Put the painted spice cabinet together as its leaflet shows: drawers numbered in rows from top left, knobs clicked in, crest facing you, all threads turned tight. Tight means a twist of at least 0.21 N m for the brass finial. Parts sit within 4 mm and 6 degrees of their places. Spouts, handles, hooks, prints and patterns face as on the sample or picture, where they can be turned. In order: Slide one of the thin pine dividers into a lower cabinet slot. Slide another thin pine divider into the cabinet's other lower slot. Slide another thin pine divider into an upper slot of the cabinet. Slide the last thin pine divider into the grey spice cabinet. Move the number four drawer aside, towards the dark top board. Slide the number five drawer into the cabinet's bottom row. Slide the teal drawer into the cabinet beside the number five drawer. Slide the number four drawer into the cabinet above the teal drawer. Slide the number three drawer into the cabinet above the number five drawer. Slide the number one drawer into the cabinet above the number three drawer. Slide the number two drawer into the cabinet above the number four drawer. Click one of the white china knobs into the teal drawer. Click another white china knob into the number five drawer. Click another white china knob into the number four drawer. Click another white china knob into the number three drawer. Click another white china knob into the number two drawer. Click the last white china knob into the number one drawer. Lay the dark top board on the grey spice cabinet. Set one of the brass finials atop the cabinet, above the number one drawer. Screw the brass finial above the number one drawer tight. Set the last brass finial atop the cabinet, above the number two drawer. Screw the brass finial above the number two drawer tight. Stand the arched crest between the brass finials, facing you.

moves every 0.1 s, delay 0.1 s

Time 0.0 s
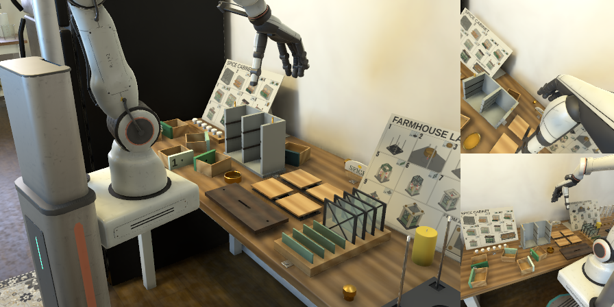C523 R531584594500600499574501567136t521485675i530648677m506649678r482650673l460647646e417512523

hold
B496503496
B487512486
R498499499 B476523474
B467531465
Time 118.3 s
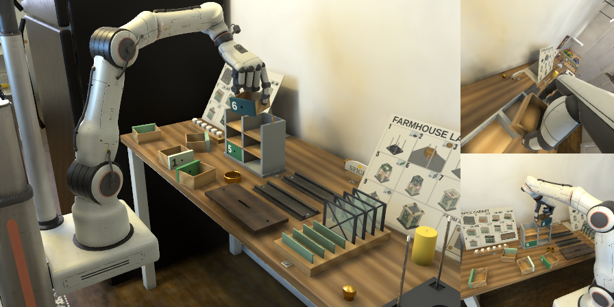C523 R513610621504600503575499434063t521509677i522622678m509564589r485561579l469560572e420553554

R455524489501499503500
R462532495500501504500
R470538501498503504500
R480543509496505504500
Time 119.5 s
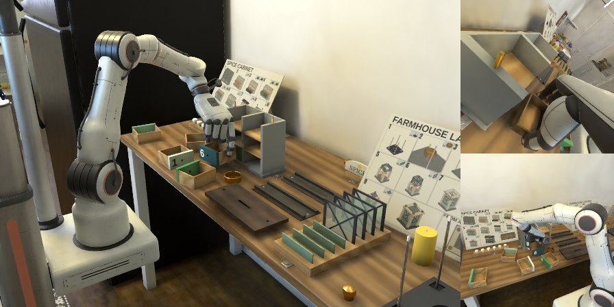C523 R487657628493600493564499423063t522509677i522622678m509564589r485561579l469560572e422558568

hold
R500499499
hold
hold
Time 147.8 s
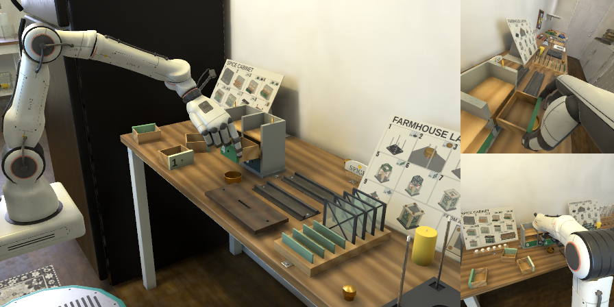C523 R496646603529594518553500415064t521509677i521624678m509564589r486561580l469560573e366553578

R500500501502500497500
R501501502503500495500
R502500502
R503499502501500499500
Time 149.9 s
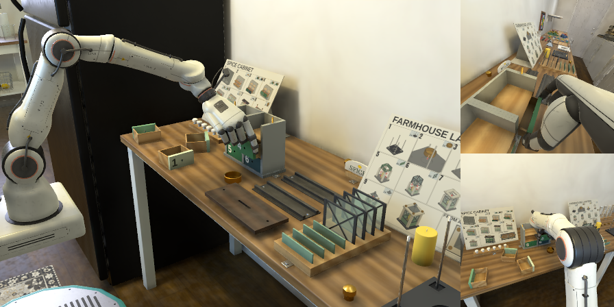C523 R510647612533592521552501414064t520509677i521624678m509564589r486561580l469560573e377558584

hold
R500499499
R500499499t502519499i502481499
Rt500507500i500494500
Rt500499500i500501500
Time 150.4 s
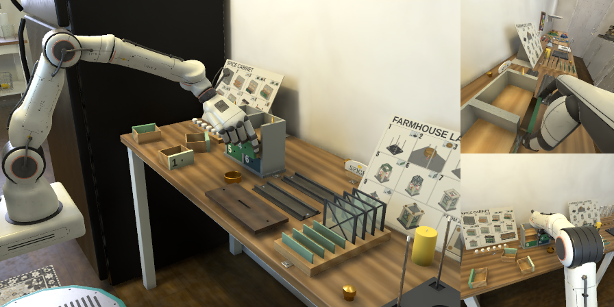C523 R510647612534592521552501415065t520508677i521624678m509564589r486561580l469560573e377558584

Rt500499500i500501500
Rt500498500i500501500
Rt500498500i500502500
Rt500494500i500505500m500499502r500499502l500499502
Rt501494500i500507500m500499508r500500505l500500504
Ri500504500m500497511r500497508l500498505
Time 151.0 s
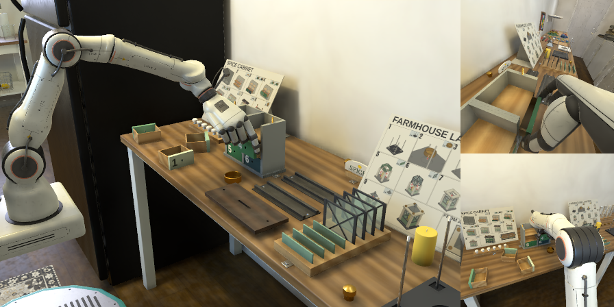C523 R510646612534592521552501415073t520503677i521630678m509563591r486561581l469559574e377558584

Rm500498510r500499504l501497508
R498499498500501500500m500500507r500496506l502497505
R490500489m500501504r500497505l501498504
R484501479500502501500m500501503r500498505l501500503
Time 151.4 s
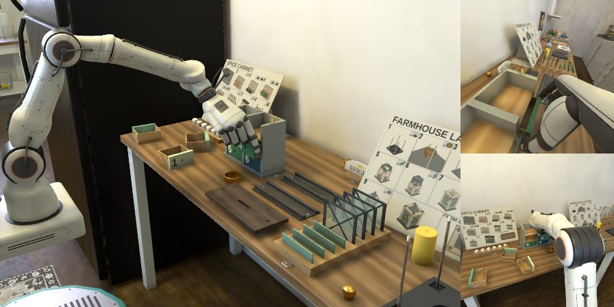C523 R510647612534592521551501414076t521500677i521632678m509562603r486557589l470556582e377558584

R493502471500504503500
R508504469500506504500r500501502
R516506469500506505500l500500501
R517505473500506504500
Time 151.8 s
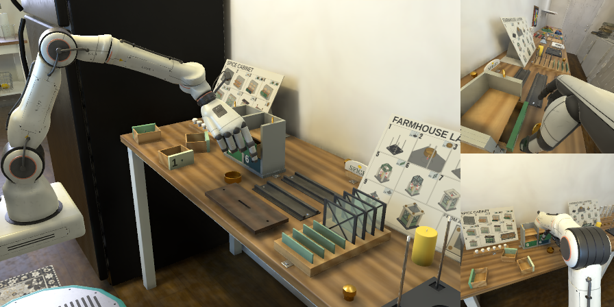C523 R509648599531593519545503411076t521500677i521632678m509562605r486557593l470556584e376557581

R516503486500504502500
R516501500
R514499507500501500500
R512499508
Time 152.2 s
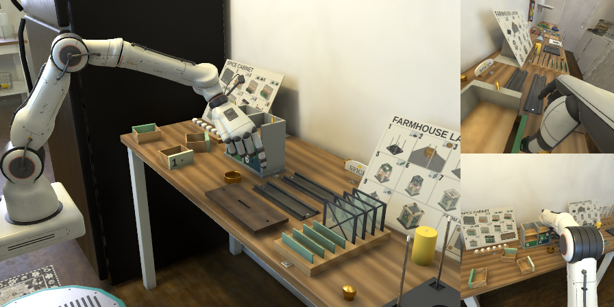C523 R516650595529594518541505409076t521500677i521632678m509562605r486557593l469556585e384561581

R510499507
R507499505
R503499503
hold
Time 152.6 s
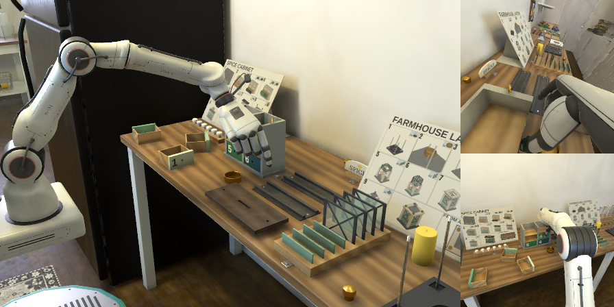C523 R520650598529594518541505409076t521500677i521632678m509562605r486557593l470556585e388564583

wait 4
Rt501501500
hold
hold
R487498495t501499500i500502500
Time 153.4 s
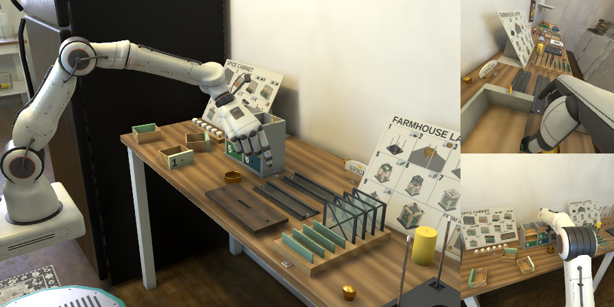C523 R520650598529594518541505409076t521500677i521632678m509562605r486557593l470556585e388564583

R475498494501502500500
R466496508504507501500t500498500
R462497526506511503500
R459497536507513504500
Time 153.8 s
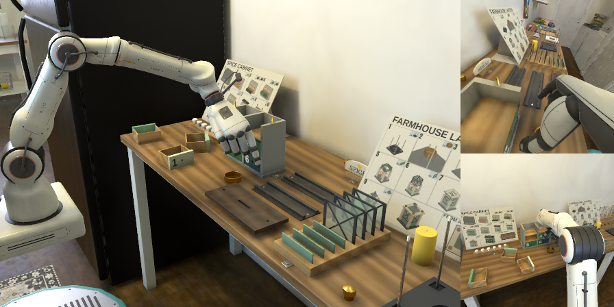C523 R510649600530593520535509407078t522499677i521634678m509562605r486557593l470556585e382560582

R460497537507514504500
R460496537507514505500
R460497538508513505500
R460497538508513505500
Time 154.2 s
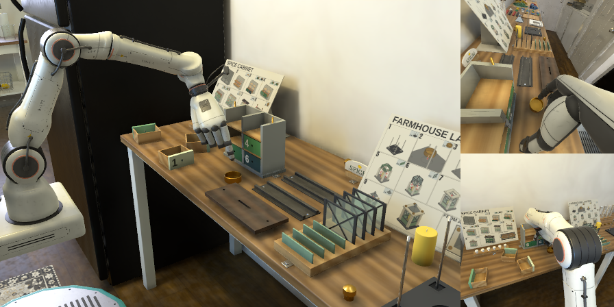C523 R493648616530592523514520403079t522498677i521634678m509562605r486557593l470556585e376558586

R459497538508514505500
R460497538507514505500
R461498538506514506500
R461499540505514507500
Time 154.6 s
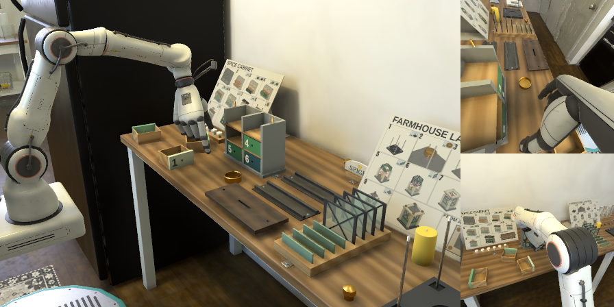C523 R476647633531591527492530405079t522498677i521634678m509562605r486557593l470556585e372557589

R462500539504514508500
R461500540503514508500
R462501539503514509500
R463502540502515510500
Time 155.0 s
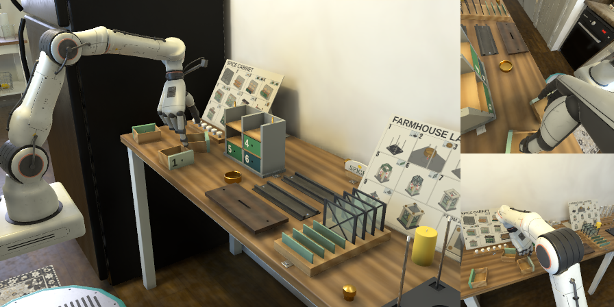C523 R461647649528593525472533410079t522498677i521634678m509562605r486557593l470556585e372559596

R464503539501515511500
R463503540501515511500
R462503540501515511500
R463503539500514511500
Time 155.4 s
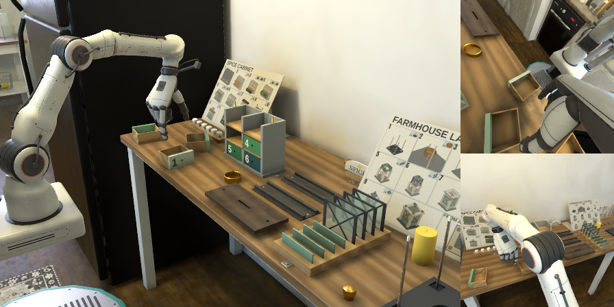C523 R443648668519596520444527421079t522498677i521634678m509562605r486557593l470556585e376566607

R463503540500515511500
R463503541501515511500
R463503540501515511500
R464503538501515511500
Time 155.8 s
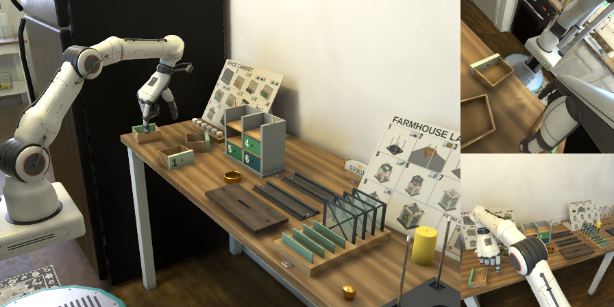C523 R427650686508599515425516436079t522498677i521634678m509562605r486557593l470556585e380575618

R464503539501515511500
R464503539501515510500
R465503537502514510500
R478501523502509507500
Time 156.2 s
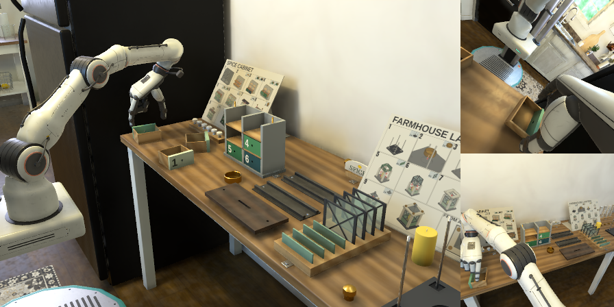C523 R411652703496599514411503455079t522498677i521634678m509562605r486557593l470556585e382586627

R494498507
hold
R500498499
R499501499
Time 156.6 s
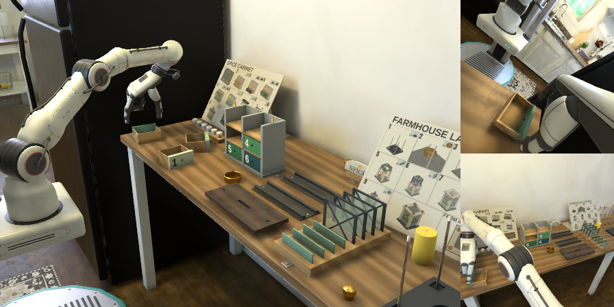C523 R407652707493599515408500460079t522498677i521634678m509562605r486557593l470556585e382589630

R498507502
R498514504
R499516504
R499513502
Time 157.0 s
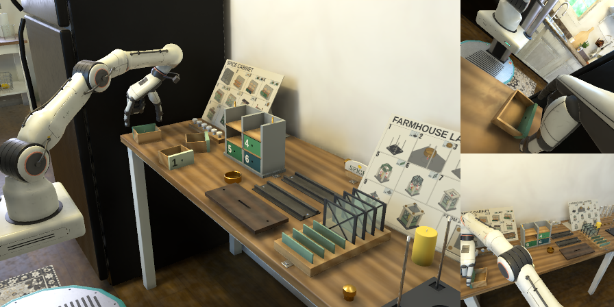C523 R407656708493599515409500460079t522498677i521634678m509562605r486557593l470556585e382590630

R499511501
R498510501
R499510501
R499509500
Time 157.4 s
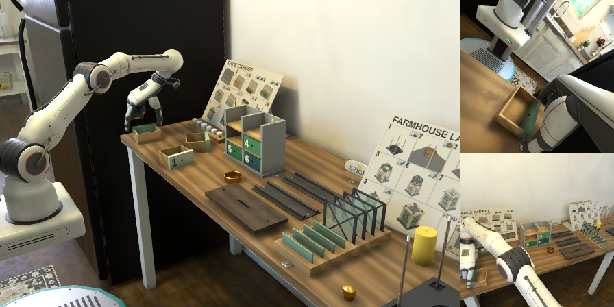C523 R406662709493599515409500459079t522498677i521634678m509562605r486557593l470556585e382591631

R499506499
R500501499
R500498499
hold
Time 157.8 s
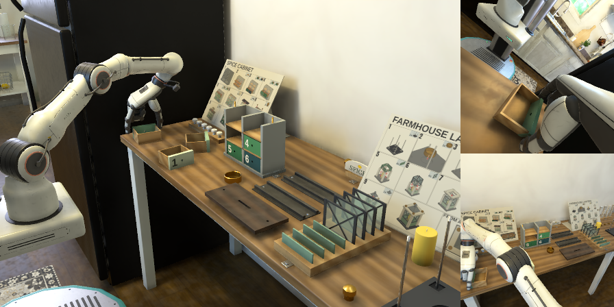C523 R406664710493599516409500459079t522498677i521634678m509562605r486557593l470556585e382592632

hold
hold
hold
R500499498
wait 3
Rt499506500i500495500
Rt499512500i500489500
